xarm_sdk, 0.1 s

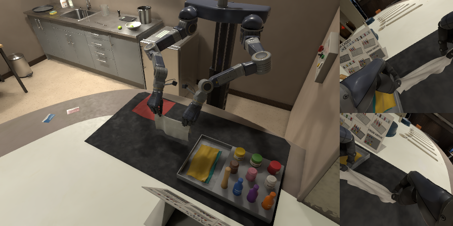R 668 -88 161, 1 18 -98, 100 1 2, 0, tips 14 37 125, 18 50 125, 6 45 63, -10 43 56, -22 42 51. L 668 79 161, 2 -17 -98, -100 2 -2, 0, tips 15 -40 123, 17 -54 124, 6 -45 63, -10 -43 56, -22 -42 51. Base. Camera 1401 453 989, -62 -40 -67, -51 86 -4
right.set_servo_cartesian([667.8, -87.8, 160.8, 179.0, -10.2, 90.8])
right.set_gripper_position(0)
right.move_thumb(13.5, 37.2, 125.1)
right.move_index(18.0, 50.1, 125.3)
right.move_middle(6.3, 44.8, 62.7)
right.move_ring(-9.7, 42.8, 55.9)
right.move_little(-21.8, 41.5, 50.9)
left.set_servo_cartesian([668.2, 79.2, 160.6, -178.7, -9.9, -91.4])
left.set_gripper_position(0)
left.move_thumb(15.4, -39.7, 123.1)
left.move_index(16.5, -53.5, 124.4)
left.move_middle(6.5, -44.9, 62.8)
left.move_ring(-10.4, -43.3, 55.6)
left.move_little(-21.9, -41.8, 51.2)
base.move(0.0, 0.0, 0.0)

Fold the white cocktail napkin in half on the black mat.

right.set_servo_cartesian([665.2, -88.5, 155.5, 178.9, -10.2, 90.7])
right.move_thumb(16.7, 59.4, 116.6)
right.move_index(20.1, 31.1, 116.5)
right.move_middle(6.4, 44.5, 63.4)
right.move_ring(-9.8, 43.0, 55.7)
right.move_little(-21.3, 41.0, 51.6)
left.set_servo_cartesian([664.9, 79.2, 155.3, -178.6, -9.9, -91.4])
left.move_thumb(17.1, -54.2, 117.3)
left.move_index(19.0, -38.6, 117.6)
left.move_middle(6.4, -44.8, 62.6)
left.move_ring(-10.6, -43.6, 55.3)
left.move_little(-21.3, -41.3, 51.5)
base.move(-0.1, 0.0, 0.0)
